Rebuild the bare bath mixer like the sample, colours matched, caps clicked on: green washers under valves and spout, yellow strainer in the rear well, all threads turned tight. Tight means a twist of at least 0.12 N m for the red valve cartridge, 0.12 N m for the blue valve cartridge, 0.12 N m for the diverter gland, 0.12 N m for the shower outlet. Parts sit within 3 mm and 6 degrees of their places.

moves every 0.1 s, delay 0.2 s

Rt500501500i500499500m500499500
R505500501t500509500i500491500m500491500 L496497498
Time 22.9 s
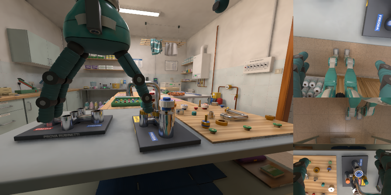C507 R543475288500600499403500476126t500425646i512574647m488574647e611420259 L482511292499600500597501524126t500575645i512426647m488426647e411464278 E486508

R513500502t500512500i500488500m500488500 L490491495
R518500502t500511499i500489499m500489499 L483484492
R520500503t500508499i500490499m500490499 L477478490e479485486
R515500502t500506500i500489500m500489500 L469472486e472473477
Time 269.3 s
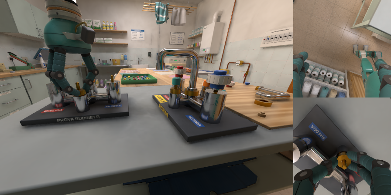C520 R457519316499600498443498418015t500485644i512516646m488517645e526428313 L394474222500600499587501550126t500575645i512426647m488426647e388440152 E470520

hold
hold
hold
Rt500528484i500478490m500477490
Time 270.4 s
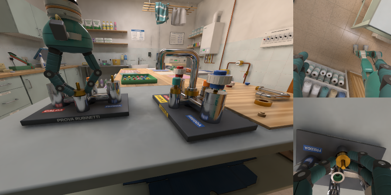C520 R457519316498600499410497456021t500481645i512518646m488519646e524424311 L394474222500600499587501550126t500575645i512426647m488426647e388440152 E470520

R500500500500496500500
R500500500500477500500m500499500
R500500501500456500500
R499500501500445500500
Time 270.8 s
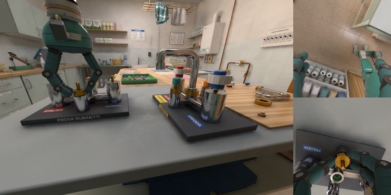C520 R457519315498600499412497453026t500479644i512522646m488522646e524425311 L394474222500600499587501550126t500575645i512426647m488426647e388440152 E470520

R499499501500443500500e503512508
R499499500500443500500
R499500499501444500500
R499501500501443500500
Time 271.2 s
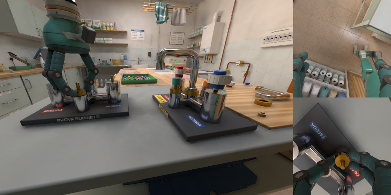C520 R457519316500600497467497406026t500479644i512522646m488521646e526430315 L394474222500600499587501550126t500575645i512426647m488426647e388440152 E470520

R499500499500443500500t500501500
R499500499500443500500
R499500499500443500500e499508503
R500500499500444500500
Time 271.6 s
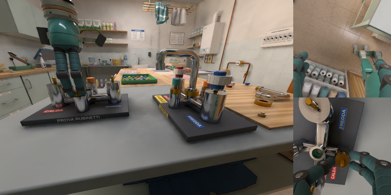C520 R457519315502600497550497413026t500479644i512522646m488521646e526436318 L394475222500600499587501550126t500575645i512426647m488426647e389440152 E470520

R500500499501444500500t500501500
R500499500501443500500
R500500499500443500500t500498500m500501500
R501500499500443500500e502506503
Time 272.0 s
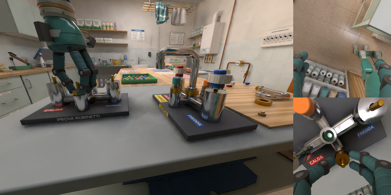C520 R456518315504600500598496481025t500479644i512522646m488521646e526440319 L394474222500600499587501550126t500575645i512426647m488426647e388440152 E470520

R501500499500443500500i500501500
R500500500500443500500t500498501m500501501
R501501500500444500500i500501501e504505503
R501500500500443500500i500501501
